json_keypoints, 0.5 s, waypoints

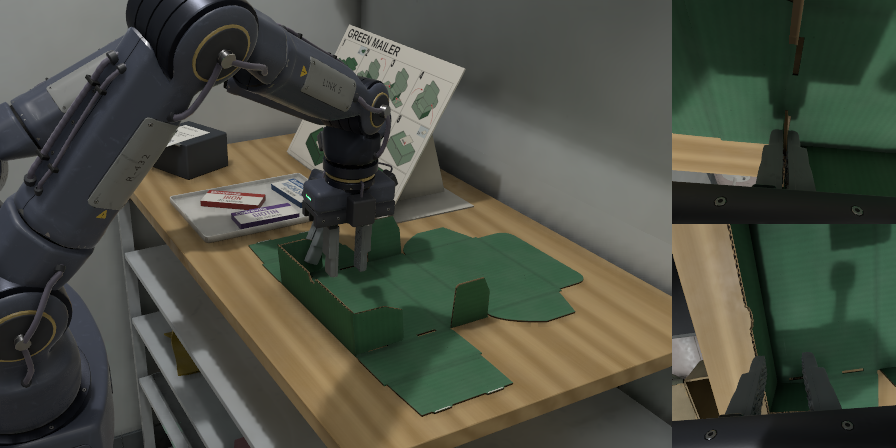R 490 -134 902, -1 5 -100, 100 -5 -1, 32. L 515 23 839, -43 -1 -90, 3 -100 0, 2. Base. Camera 17 -1002 1411, 42 80 -42, 89 -46 0
{"right": {"points": [490.4, -140.1, 1021.6, 464.0, -132.6, 902.0, 515.6, -135.0, 901.6]}, "left": {"points": [566.7, 24.5, 947.6, 515.1, 11.8, 839.4, 514.5, 33.9, 839.4]}, "base": [0.0, 0.0, 0.000]}

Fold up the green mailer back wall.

{"right": {"points": [467.7, -140.7, 964.0, 452.1, -140.7, 844.0, 483.7, -140.3, 844.0]}, "left": {"points": [564.4, 23.6, 943.0, 513.5, 12.4, 834.4, 512.9, 32.4, 834.5]}, "base": [0.0, -0.1, 0.000]}
